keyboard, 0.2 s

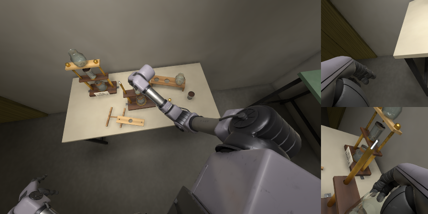R -169 674 444, -1 100 1, -81 -1 59, 48, tips 15 16 124, 23 79 126, 5 79 126, -13 72 122, -33 72 109. L -600 737 -144, 0 100 0, 81 0 -59, 96, tips 15 12 123, 26 -105 124, 5 -106 125, -16 -106 122, -40 -102 103. Base. Camera 932, 0 92 39, 100 0 0

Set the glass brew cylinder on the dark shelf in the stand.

R> thumb 0 -4 0 index 0 4 0 middle 0 3 0 ring 0 1 0 little 0 1 0
